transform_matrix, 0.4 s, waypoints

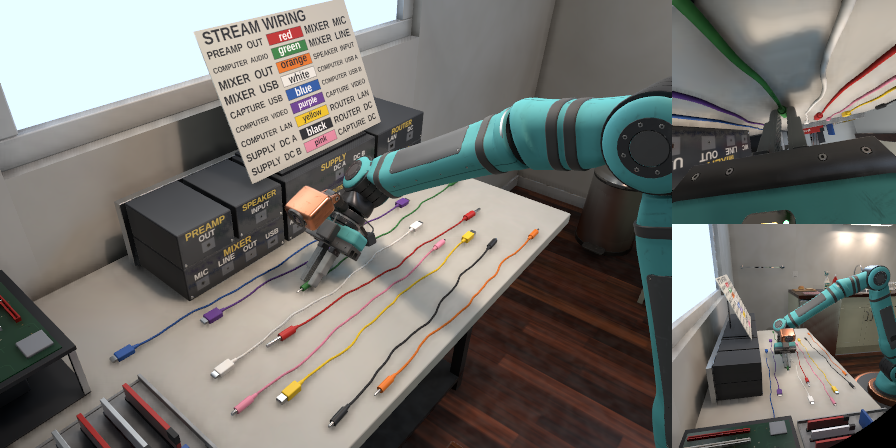R 773 98 17, -1 77 -64, -100 -1 0, 10. Camera 201 656 677, 56 -62 -56, -74 -67 0
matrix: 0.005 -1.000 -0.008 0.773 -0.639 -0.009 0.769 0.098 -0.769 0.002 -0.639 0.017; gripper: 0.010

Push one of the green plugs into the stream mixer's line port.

matrix: -0.287 -0.918 0.275 0.754 -0.660 0.397 0.638 0.123 -0.695 0.001 -0.719 0.094; gripper: 0.000
